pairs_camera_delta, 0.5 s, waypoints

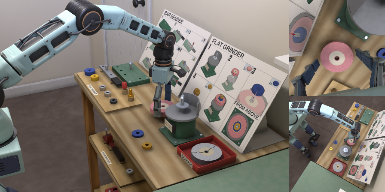R 72 42 1555, 1 88 47, -35 45 -83, 121. Base. Camera 798, -2 -89 -46

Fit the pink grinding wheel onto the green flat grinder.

position x=+0 y=-1 z=+0 rotation rx=+0.1 ry=+0.0 rz=-0.1 grip=-32 | base forward=+0 left=+0 turn_left=+0.0
